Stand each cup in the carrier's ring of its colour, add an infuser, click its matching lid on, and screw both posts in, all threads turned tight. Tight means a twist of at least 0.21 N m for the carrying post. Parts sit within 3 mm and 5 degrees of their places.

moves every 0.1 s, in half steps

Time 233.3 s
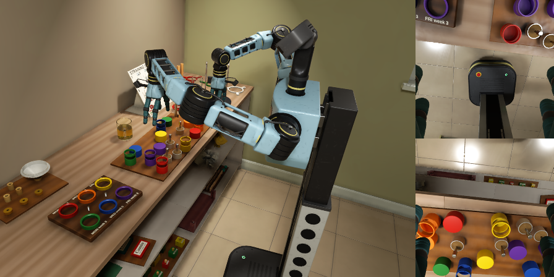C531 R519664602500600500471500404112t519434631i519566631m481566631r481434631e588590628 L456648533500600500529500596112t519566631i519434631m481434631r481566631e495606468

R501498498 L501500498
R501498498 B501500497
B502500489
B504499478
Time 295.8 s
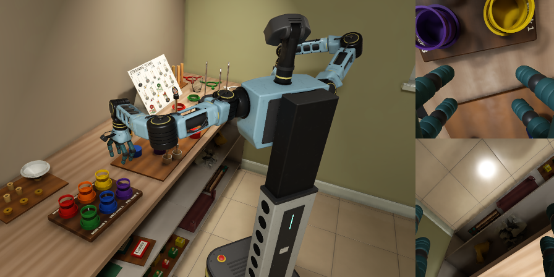C531 R599664644500600500409500458112t519434631i519566631m481566631r481434631e665590611 L420696531495600495423499564056t519536631i519464631m481464631r481536631e469633472

L617500609498500501500e474496532
L617500609498500501500
L615500609496500501500
L615500609
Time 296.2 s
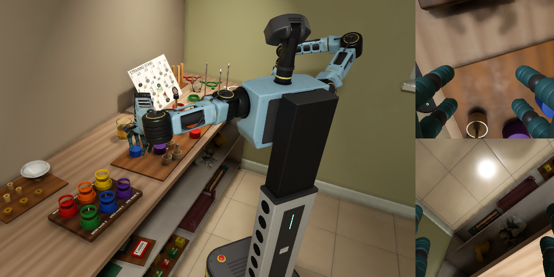C531 R599664644500600500409500458112t519434631i519566631m481566631r481434631e665590611 L437696548494600493423500564056t519536631i519464631m481464631r481536631e464632478

L615504608496500501500
L615510608
L614518606499500502500
L606534599499500502500
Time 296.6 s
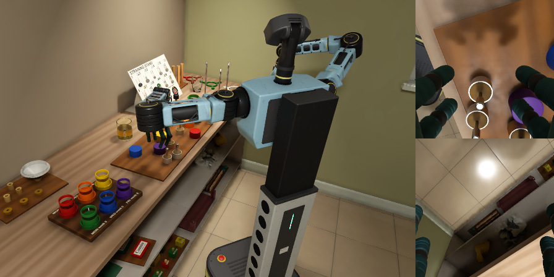C531 R599664644500600500409500458112t519434631i519566631m481566631r481434631e665590611 L454698565492599491423500564056t519536631i519464631m481464631r481536631e456630492

L596550586
L571556561498500501500e478500601
L545554537498500501500
L521536517
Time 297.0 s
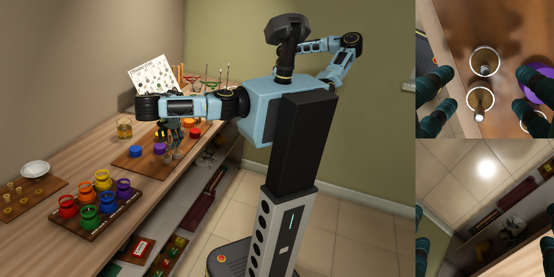C531 R599664644500600500409500458112t519434631i519566631m481566631r481434631e665590611 L465706575491599489423500564056t519536631i519464631m481464631r481536631e451630509

hold
hold
hold
hold
L502508499t500494500i500506500m500506500r500494500
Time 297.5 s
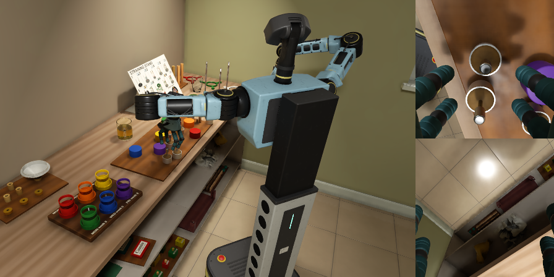C531 R599664644500600500409500458112t519434631i519566631m481566631r481434631e665590611 L465708575491599489423500564056t519536631i519464631m481464631r481536631e451630511

L502516499t500488500i500512500m500512500r500488500
L502524499t500488500i500512500m500512500r500488500
L501526498t500488500i500512500m500512500r500488500
L501524498t500489500i500512500m500512500r500488500
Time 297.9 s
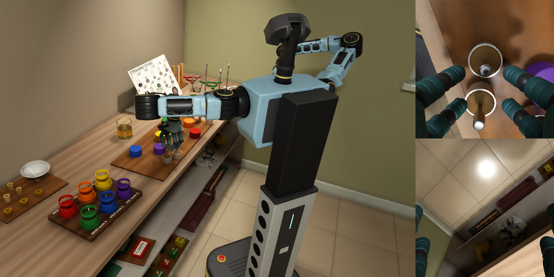C531 R599664644500600500409500458112t519434631i519566631m481566631r481434631e665590611 L465711575491599489423500564031t519523631i519476631m481476631r481524631e451630512

L501520498t500489500i500512500m500511500r500488500
Lt500499499i500503499m500503499r500497499
Lt500494498i500510497m500510497r500490497
Lt500499500i500502500m500502500r500498500
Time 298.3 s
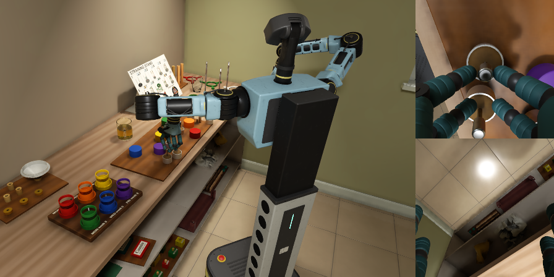C531 R599664644500600500409500458112t519434631i519566631m481566631r481434631e665590611 L465714575491599489423500564013t519515630i519486630m481485630r481514630e451631512

Lt500493499i500510497m500509497r500490497
L500500500t500489496i500517493m500514494r500485494
L499498498t500487494i500520490m500517491r500482491
L499486498m500513493r500487493
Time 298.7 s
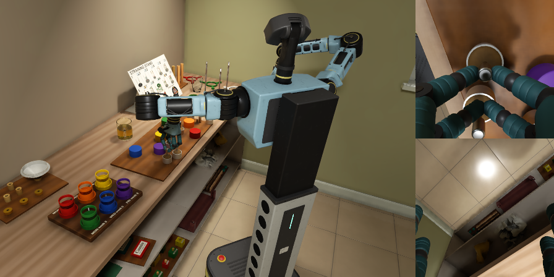C531 R599664644500600500409500458112t519434631i519566631m481566631r481434631e665590611 L465714575491599489423500564008t519512630i519488630m481494628r481505628e451631513

L498466494t500487495i500521490m500513494
L490432486500502500500r500487494
L477404471500504500500
L457394448500506500500
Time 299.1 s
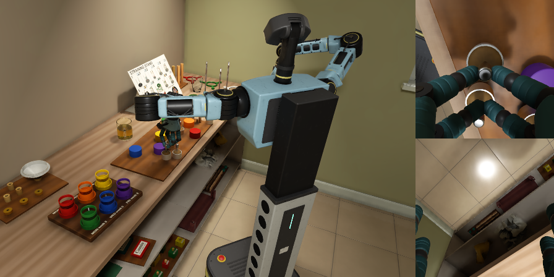C531 R599664644500600500409500458112t519434631i519566631m481566631r481434631e665590611 L464706574491599490424500565008t519512630i519488630m481494628r481505628e451630508

L436402426500508500500
L418424406498508501500i500519491m500512494r500488494
L408446392498508501500e547512383
L400468384498508501500t500489495i500518491m500511494r500490494e553518390
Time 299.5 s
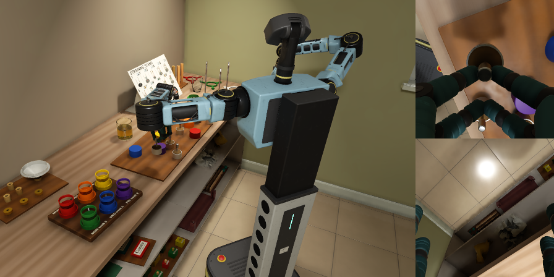C531 R599664644500600500409500458112t519434631i519566631m481566631r481434631e665590611 L453692562491599490426500568008t519512630i519488630m481494628r481505628e456629491

L397482381498508501500i500518492m500510495e557526399
L397492381498508501500r500490495
L398498379498508501500
L398500379498508501500
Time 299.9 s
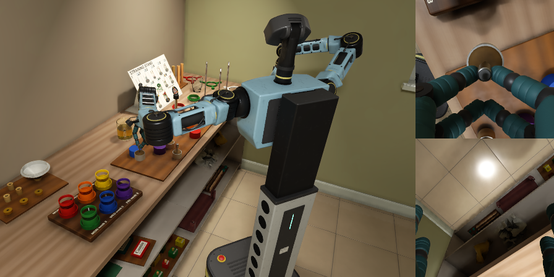C531 R599664644500600500409500458112t519434631i519566631m481566631r481434631e665590611 L437690544491599491430500571008t519512630i519488630m481494628r481505628e465633476

L396500379499510502500
L396498379499510502500e537504461
L396500379499510502500e529508471
L394498380499508502500e521506480
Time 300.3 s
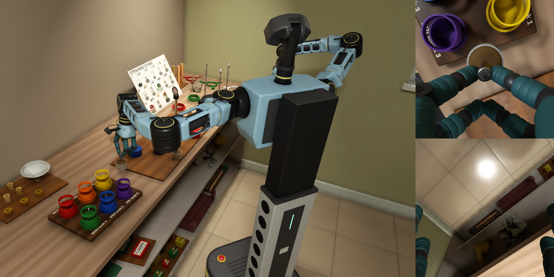C531 R599664644500600500409500458112t519434631i519566631m481566631r481434631e665590611 L421690525490599491433500574008t519512630i519488630m481494628r481505628e472633469

L396500379499508502500e510506491
L396498377499508502500
L396498379499508502500
L396498379499510502500
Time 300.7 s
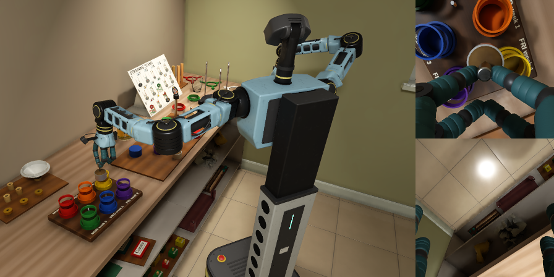C531 R598664644500600500409500458112t519434631i519566631m481566631r481434631e665590611 L404691507490599492436500577008t519512630i519488630m481494628r481505628e473634468

L396498379499510502500e474496526
L399500382499510502500e464498537
L405502389499508502500e459496547
L424506411499508502500e461496548
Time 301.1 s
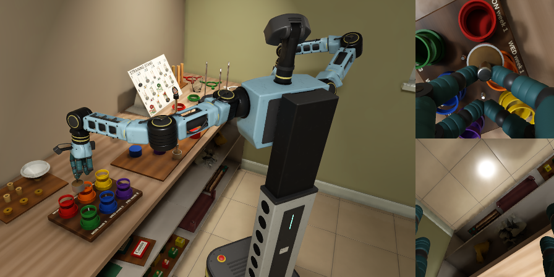C531 R598664644500600500409500458112t519434631i519566631m481566631r481434631e665590611 L388691489490599493440500580008t519512630i519488630m481494628r481505628e468633473

L447510436
L471508462
hold
hold
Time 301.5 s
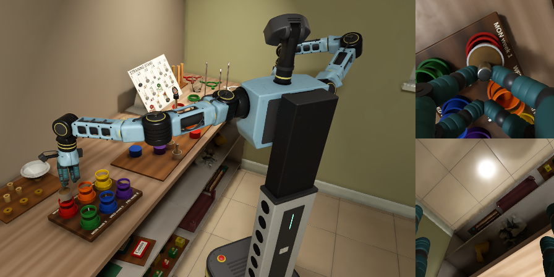C531 R598664644500600500409500458112t519434631i519566631m481566631r481434631e665591611 L382693481490599493442500582008t519512630i519488630m481494628r481505628e464632478

hold
hold
hold
L501502498
L503508497
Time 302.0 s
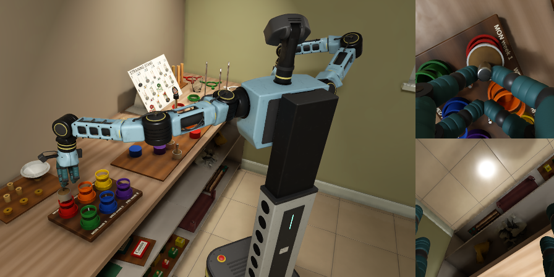C531 R598664644500600500409500458112t519434631i519566631m481566631r481434631e665591611 L381693481489599492442500582008t519512630i519488630m481494628r481505628e464632478

L503518497
L504528499
L504544499
L504560499
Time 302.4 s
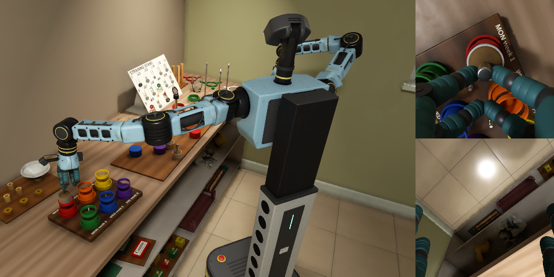C531 R599664644500600500409500458112t519434631i519566631m481566631r481434631e665591611 L381697480489599492442500582008t519512630i519488630m481494628r481505628e463633478

L502564499
L502560499
L501544498
L504530499
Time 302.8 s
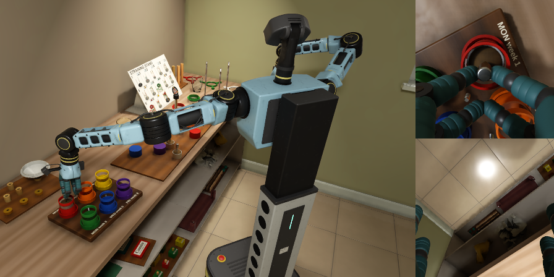C531 R598664644500600500409500458112t519434631i519566631m481566631r481434631e665591611 L381707481489599492442500582008t519512630i519488630m481494628r481505628e462634481

hold
L504506499
hold
hold
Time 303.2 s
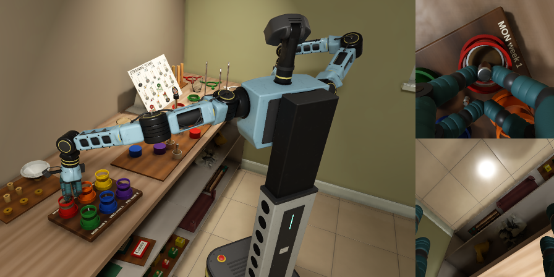C531 R599664644500600500409500458112t519434631i519566631m481566631r481434631e665591611 L382709480489599492442500582008t519512630i519488630m481494628r481505628e462634481

Li500519491m500511495
hold
Lt500492497i500515493m500508496r500492496
L502498499t500497499i500505498m500503499r500497499
L504494499t500501500i500499500m500499500r500501500
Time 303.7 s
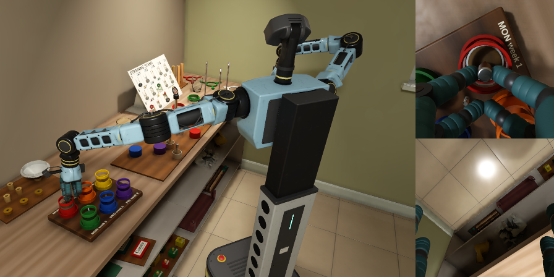C531 R599664644500600500409500458112t519434631i519566631m481566631r481434631e665590611 L381709480489599492442500582009t519512630i519488630m481494628r481506628e461634481

L507484504t500503500i500497500m500497500r500503500
L516474512t500505500i500495500m500495500r500505500
L537464536t500516500i500484500m500483502r500518502e530502457
L561460562t500513500i500486500m500482502r500519502e544502442
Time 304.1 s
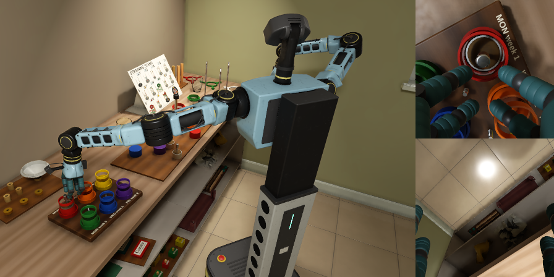C531 R598663644500600500409500458112t519434631i519566631m481566631r481434631e665590611 L384705484489599492442500582030t519524631i519477631m481483630r481517630e464634478

L583464585502500499500t500509501m500485502r500515502e550502439
L595472598501500498500i500496500r500509501e543502451
L601482605503500495500
L604490608m500497500
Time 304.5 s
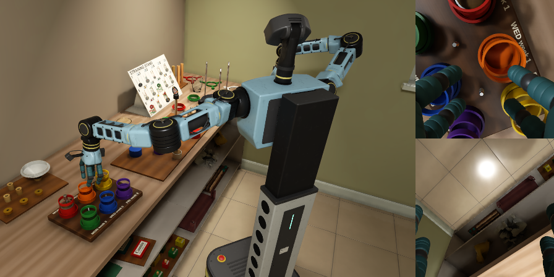C531 R599663644500600500409500458112t519434631i519566631m481566631r481434631e665590611 L398701499489599492442500582042t519529631i519471631m481473631r481528631e471634470

L607496610505500495500
L607498610e511500489
L607500610505500495500e503504497
L607500610e497504503
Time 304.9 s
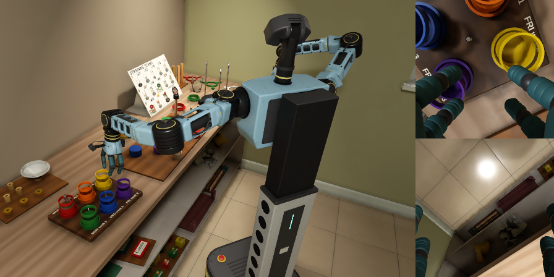C531 R599664644500600500409500458112t519434631i519566631m481566631r481434631e665590611 L414701516491599494442500582042t519529631i519471631m481471631r481529631e474634467

L607500612505500495500e489504511
L607500612504502493500
L607500610
L607500610504500493500
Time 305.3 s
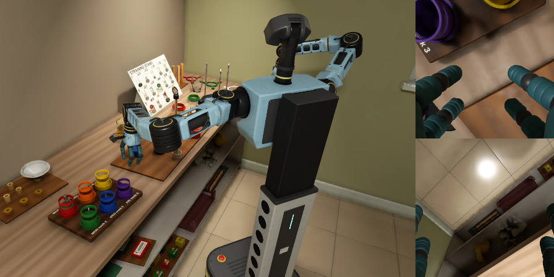C531 R599664644500600500409500458112t519434631i519566631m481566631r481434631e665590611 L428701531493600495443500582042t519529631i519471631m481471631r481529631e471633469

L609500609e459494547
L609500609505500495500e455498556
L607500612
L607500610503500495500
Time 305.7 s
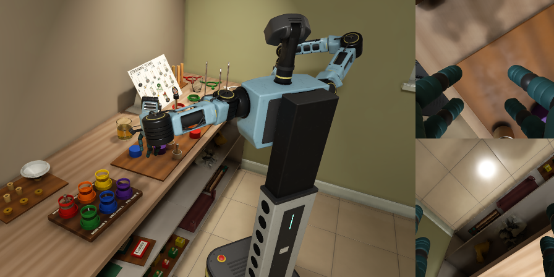C531 R599664644500600500409500458112t519434631i519566631m481566631r481434631e665590611 L446701551495600497443500582042t519529631i519471631m481471631r481529631e464633477

L607500610503500495500
L607502610504500493500
L607504610
L607508610
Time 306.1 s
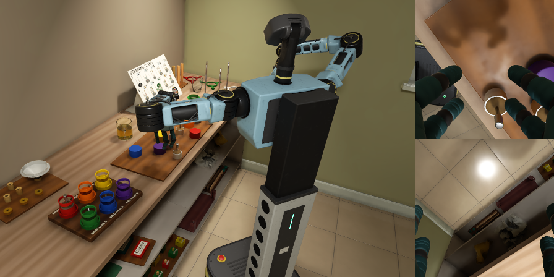C531 R599664644500600500409500458112t519434631i519566631m481566631r481434631e665590611 L461701568497600498443500582042t519529631i519471631m481471631r481529631e456630492

L603516604503500495500
L597524596505500495500e476488631
L576530572
L551532548
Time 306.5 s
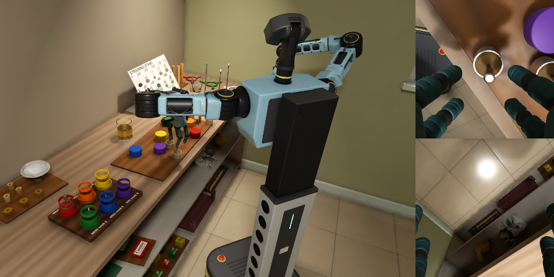C531 R599664644500600500409500458112t519434631i519566631m481566631r481434631e665590611 L475705582499600499443500582042t519529631i519471631m481471631r481529631e451628512

L528524526503500497500
hold
hold
hold
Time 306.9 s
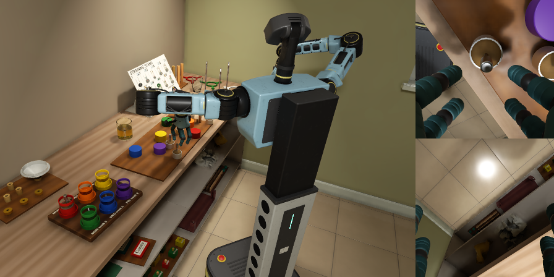C531 R599664644500600500409500458112t519434631i519566631m481566631r481434631e665590611 L477707585500600500443500582042t519529631i519471631m481471631r481529631e451628517

hold
L500512500t500493500i500505500m500505500r500494500
L500524500t500487500i500512500m500511500r500488500
L500532500t500487500m500511500r500488500
L500530500i500512500m500511500r500488500
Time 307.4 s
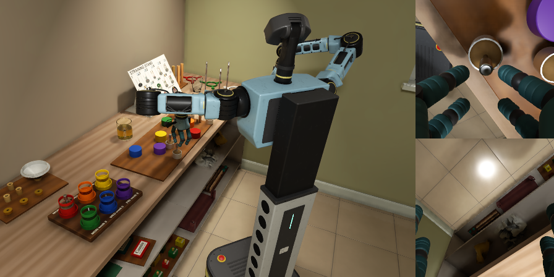C531 R599664644500600500409500458112t519434631i519566631m481566631r481434631e665590611 L477710585500600500443500582022t519518632i519480631m481479631r481520631e451629518

L500522500t500494500i500505500m500509500r500495500
Li500505500m500504500r500495500
L501504498500500500500t500499500i500501500m500502500r500499500
Lt500494497i500509497m500507497r500491497
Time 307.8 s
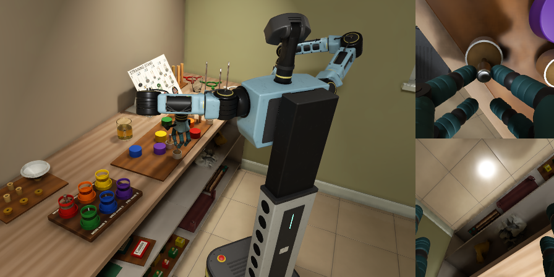C531 R599664644500600500409500458112t519434631i519566631m481566631r481434631e665590611 L477713585500600500443500582012t519513632i519485631m481486631r481513631e451630519

Lt500489495i500516493m500514494r500485493
L499498498t500489495i500517493m500514494r500484493
L499484498r500490495
L498464494i500515494m500507497r500492497
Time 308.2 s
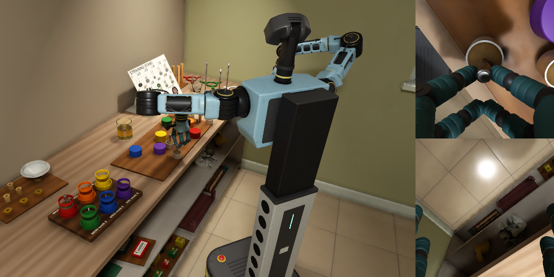C531 R599664644500600500409500458112t519434631i519566631m481566631r481434631e665590611 L477713585500600500443500582009t519511630i519487631m481493628r481505628e451630519

L491432484t500491496i500514494r500493497
L481406468t500491497m500506497r500494497
L463396442i500513495m500506498
L450402414t500492497
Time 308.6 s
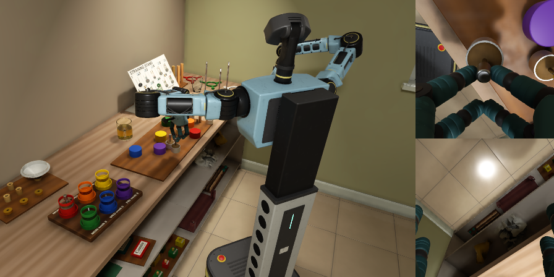C531 R599664644500600500409500458112t519434631i519566631m481566631r481434631e665590611 L475703583500600500443500582009t519511631i519487631m481493628r481505628e451628510

L435422393i500512495m500505498r500495498
L427446379t499493497i500511495m500504498r500496498e551526353
L421468370t499494498i500510496m500503499r500498499e564536356
L420484366t500495498m500502499e576542367
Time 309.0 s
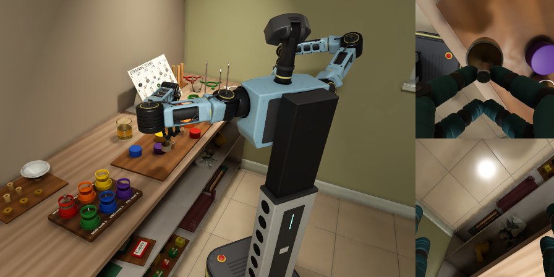C531 R599664644500600500409500458112t519434631i519566631m481566631r481434631e665590611 L464690564500600501443499582009t518511631i519486631m481493629r481505628e458630488

L419494365i500509496r500498499
L419498365i500509497m500501499r500498499
L417500363
L417500363t500494498m500502499e583520425
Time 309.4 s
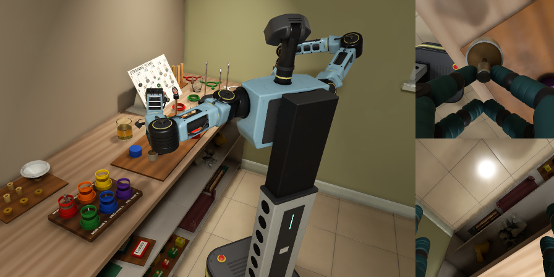C531 R599664644500600500409500458112t519434631i519566631m481566631r481434631e665591611 L451690544500600501443499582009t519512631i519486631m481492628r481506629e471635469

L417500363i500510496m500503499r500497499e578518437
L417500363i500511496m500504499e569514450
L417500363e554506464
L417500363i500510496m500503499e546500471
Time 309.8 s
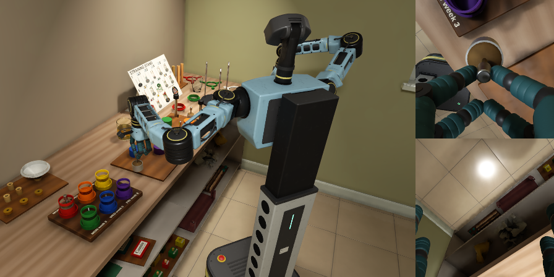C531 R599664644500600500409500458112t519434631i519566631m481566631r481434631e665590611 L438690523500600501443499582009t519512631i519487631m481493629r481506629e483638461

L418500361498500501500e537498477
L419500363t500495498i500508497m500501499r500498499e525496485
L420500366r500499499e512496492
L424502376e505496496
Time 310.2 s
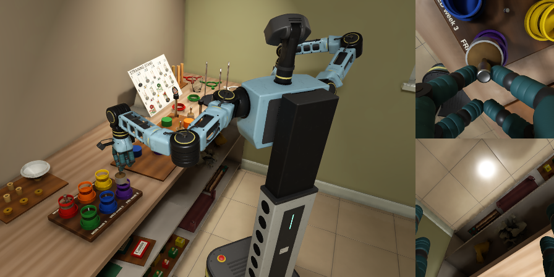C531 R599664644500600500409500458112t519434631i519566631m481566631r481434631e665590611 L425690502501600501443500582009t519512631i519487631m481492629r481506629e487638458

L439508399m500501500e498498501
L457512427t500494498i500509496m500502499r500497499
L476510457i499510496m500503499
hold
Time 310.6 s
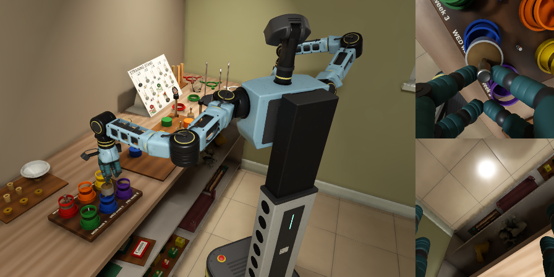C531 R598663644500600500409500458112t519434631i519566631m481566631r481434631e665591611 L417692489501600501443500582009t519512631i519487631m481492629r481506628e487638458

Lt500495498i499509497m500502500r500498500
Lt500497499i499505498m500498501r500502501
Li499505498
L502498499498500501500i499505498
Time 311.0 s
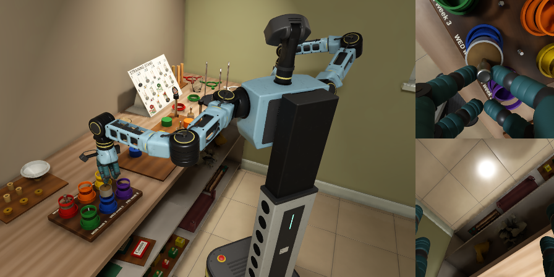C531 R599664644500600500409500458112t519434631i519566631m481566631r481434631e665591611 L416692488500600500443500582010t519512631i519486631m481491629r481507629e487637458

Li499505498
hold
L502500499
L504504501
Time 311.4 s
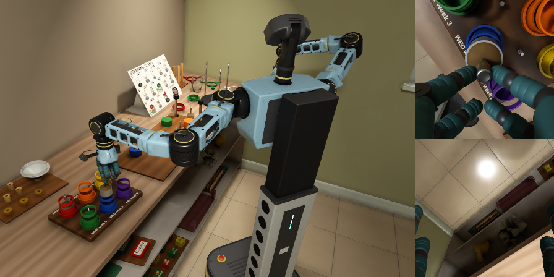C531 R599664644500600500409500458112t519434631i519566631m481566631r481434631e665591611 L416692488500600500443501582010t519512631i519486631m481491629r481507629e487637458

L504512501
L504520501
L504528501
L502546499
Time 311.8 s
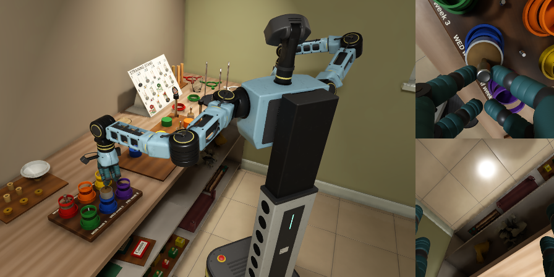C531 R599664644500600500409500458112t519434631i519566631m481566631r481434631e665591611 L417695488500600499443501582010t519512631i519486631m481491629r481507629e487637458

L502560499e497518505
L502566499
L502562499
L504546499i499507498m500501500r500499500
